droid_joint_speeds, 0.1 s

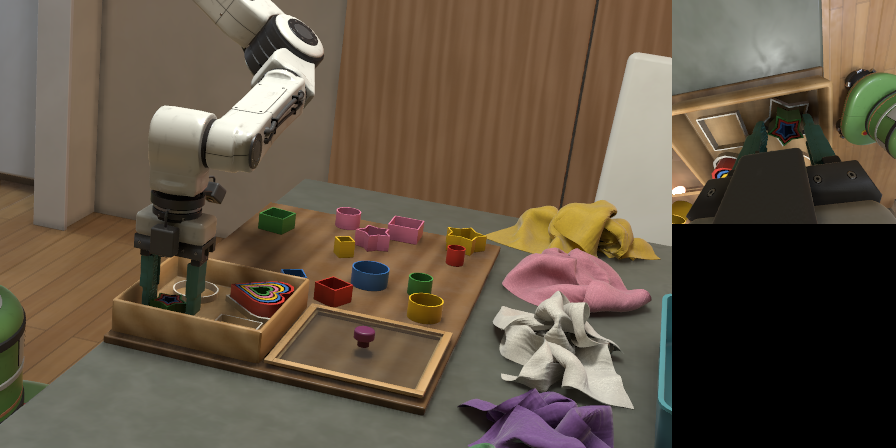R joints -15 55 98 89 -55 -82 2, 660 -284 50, 0 0 -100, -99 -16 0, 52. Torso joints 504. Base. Camera 1384 -1466 643, -37 87 -32, 90 42 11

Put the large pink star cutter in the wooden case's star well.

[-0.06, 0.10, -0.07, 0.20, -0.09, -0.17, -0.06, 0.45, -0.001, 0.000, 0.000, 0.00]
